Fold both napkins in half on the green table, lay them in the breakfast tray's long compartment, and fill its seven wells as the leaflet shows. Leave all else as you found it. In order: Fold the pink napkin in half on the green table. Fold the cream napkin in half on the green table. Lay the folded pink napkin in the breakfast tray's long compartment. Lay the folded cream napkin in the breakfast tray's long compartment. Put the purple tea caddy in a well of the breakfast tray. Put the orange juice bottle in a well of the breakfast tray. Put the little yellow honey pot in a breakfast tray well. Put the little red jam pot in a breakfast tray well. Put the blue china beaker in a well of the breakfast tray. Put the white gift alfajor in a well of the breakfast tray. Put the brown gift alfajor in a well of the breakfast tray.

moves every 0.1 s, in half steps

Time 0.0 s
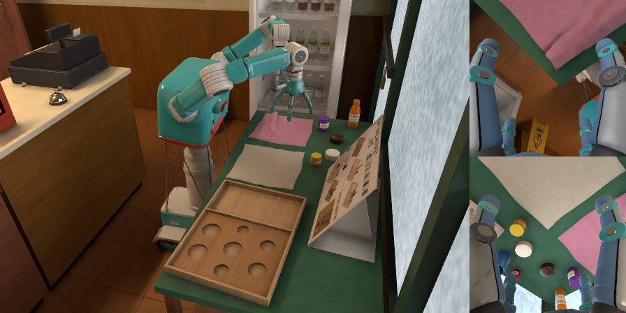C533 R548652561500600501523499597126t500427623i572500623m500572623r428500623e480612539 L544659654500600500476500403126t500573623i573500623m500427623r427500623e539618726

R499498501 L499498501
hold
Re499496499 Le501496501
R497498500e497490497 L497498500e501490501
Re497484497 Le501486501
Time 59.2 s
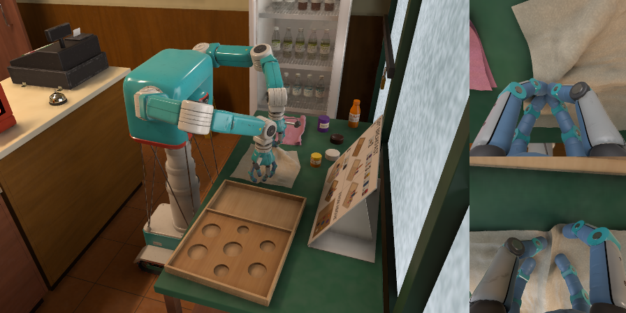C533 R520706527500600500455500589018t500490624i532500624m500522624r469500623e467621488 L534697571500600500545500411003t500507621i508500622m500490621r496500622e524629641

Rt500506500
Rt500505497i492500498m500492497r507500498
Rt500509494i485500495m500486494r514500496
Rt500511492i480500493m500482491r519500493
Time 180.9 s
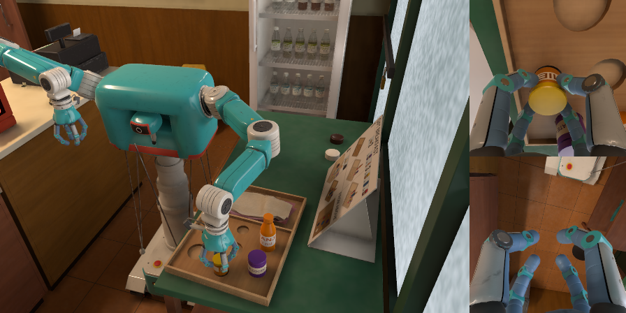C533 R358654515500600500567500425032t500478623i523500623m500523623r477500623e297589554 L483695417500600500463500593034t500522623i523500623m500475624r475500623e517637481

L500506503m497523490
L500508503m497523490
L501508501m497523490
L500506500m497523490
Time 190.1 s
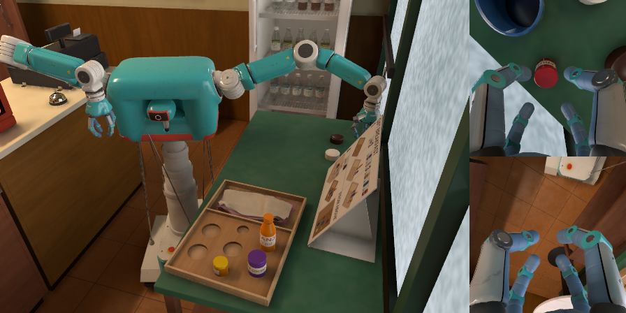C533 R380654528500600500584500446032t500478623i523500623m500523623r477500623e312589550 L625689568500600501401500514054t500534623i534500623m500466623r466500623e564614602

L500498500
L499498499
hold
hold
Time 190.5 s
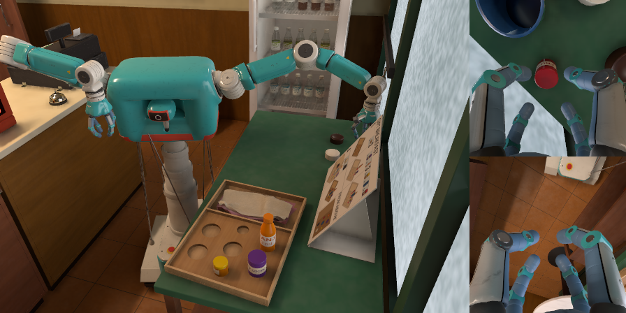C533 R380654528500600500584500446032t500478623i523500623m500523623r477500623e312589550 L625689567500600501401500514054t500534623i534500623m500466623r466500623e564614602

hold
L500504500499500501500
L501514501
L503526500
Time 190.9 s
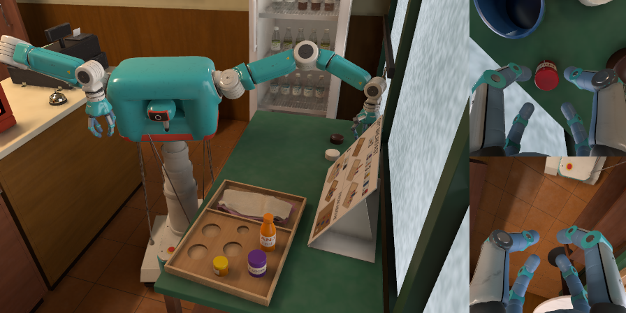C533 R380654528500600500584500446032t500478623i523500623m500523623r477500623e312589550 L625690567500600500401500514054t500534623i534500623m500466623r466500623e565615601

L503534500
L501536501
L501532501
L501526501
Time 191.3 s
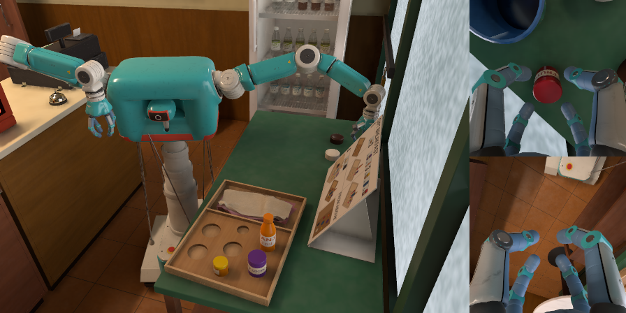C533 R380654528500600500584500446032t500478623i523500623m500523623r477500623e312589550 L626698567500600500401500514054t500534623i534500623m500466623r466500623e566618598

L500516500
L499508501
hold
hold
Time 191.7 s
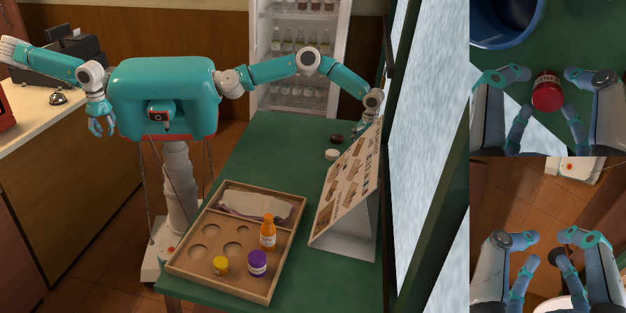C533 R380654528500600500584500446032t500478623i523500623m500523623r477500623e312589550 L626701567500600500401500514054t500534623i534500623m500466623r466500623e566619597

Lt500496500i496500500m500505500r505500500
Lt500495500i495500500r506500500
Lt500495500m500506500
Lt500495500i495500500m500506500r506500500
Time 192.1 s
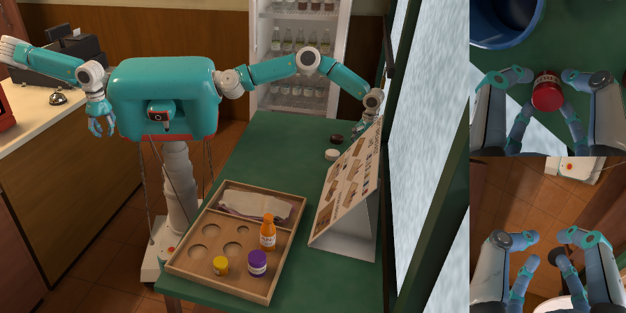C533 R380654528500600500584500446032t500478623i523500623m500523623r477500623e311589550 L626701567500600500401500514047t500530623i530500623m500470623r470500623e566619597

Lt500495500i495500500m500506500r506500500
Lt500495500i495500500m500506500r506500500
Lt500495500i495500500m500506500r506500500
Lt500495500i495500500m500506500r506500500
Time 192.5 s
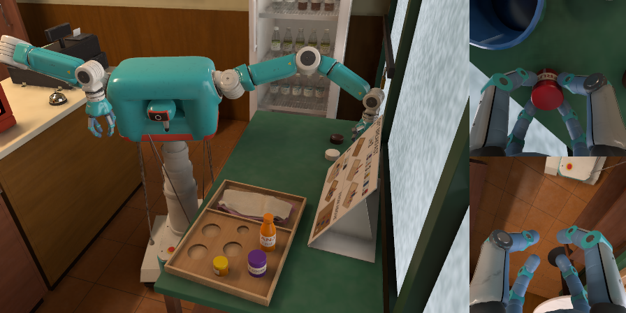C533 R380654528500600500584500446032t500478623i523500623m500523623r477500623e311589550 L626701567500600500401500514033t500523623i525500623m500477624r477500624e566619597

Lt500499500i495500500m500501500r501500500
Lt500496498i495500498m500507497r506500497
Lt500491495i488500494m500515493r514500493
Lt500487494i483500492m500519491r519500491
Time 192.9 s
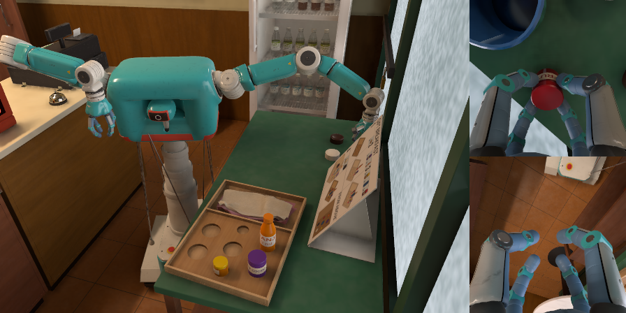C533 R380654528500600500584500446032t500478623i523500623m500523623r477500623e311589550 L626701567500600500401500514030t500522623i523500623m500478623r479500623e566619597

hold
Lt500489495
hold
Lt500488495
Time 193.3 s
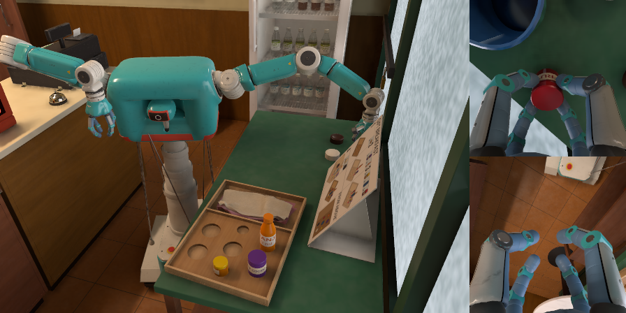C533 R380654528500600500584500446032t500478623i523500623m500523623r477500623e311589550 L626701567500600500401500514029t500522623i522500623m500479623r479500623e566619597

hold
Li483500492m500519491r518500491
Lr519500491
Li482500492
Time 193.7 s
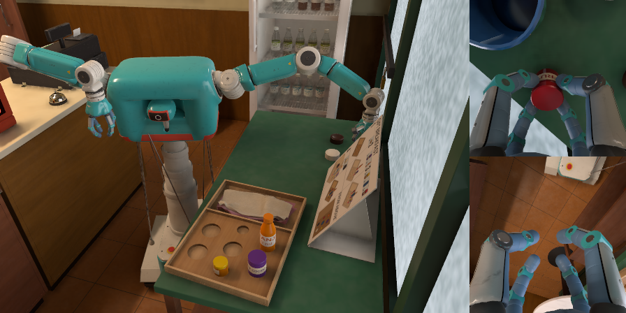C533 R380654528500600500584500446032t500478623i523500623m500523623r477500623e311589550 L626701567500600500401500514029t500521623i522500623m500479623r479500623e566619597

L501496501t500487494m500520490
Li482500491r520500490
hold
hold
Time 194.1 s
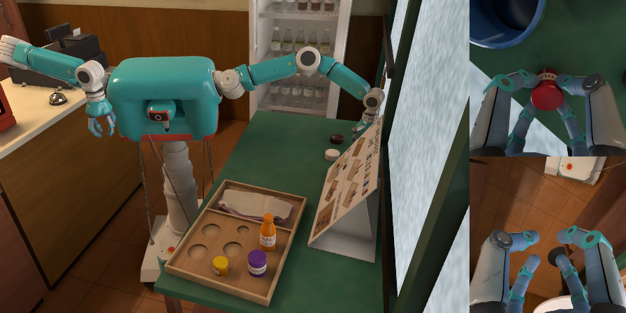C533 R380654528500600500584500446032t500478623i523500623m500523623r477500623e311589550 L626700567500600500401500514029t500521623i522500622m500479623r479500623e566619597

L499486501
L500472503500498500500
L500448503500496500500
L500428500500494500500
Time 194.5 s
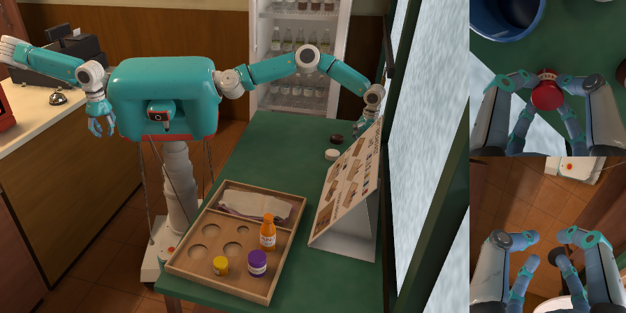C533 R380654528500600500584500446032t500478623i523500623m500523623r477500623e311589550 L626695567500600500401500513029t500521623i522500622m500479623r479500623e565617599

L496408498499494499500
L486400494499494499500
L460416477500492500500
L434444460500490500500e487478536
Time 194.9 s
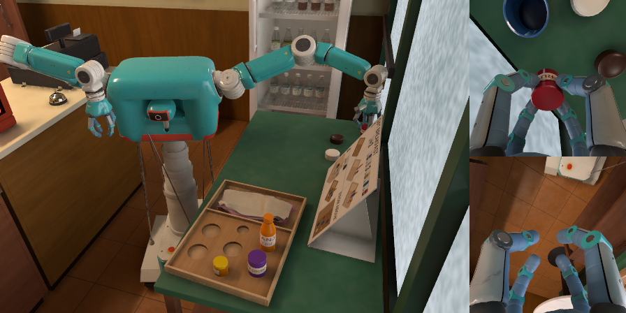C533 R380654528500600500584500446032t500478623i523500623m500523623r477500623e311589550 L622676565500600499400500507029t500521623i522500622m500479623r479500623e562610605

L418474448500490500500
L412494445500490500500
L411504443500492500500
L409508442499492501500
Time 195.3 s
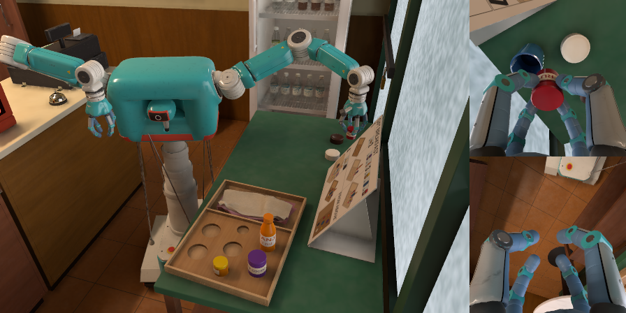C533 R380654528500600500584500446032t500478623i523500623m500523623r477500623e311589550 L603673553501600500400501501029t500521623i522500622m500479623r479500623e560607610

L408508443499492501500
L408506443500492500500
L409506442500490500500
L411506440499490501500
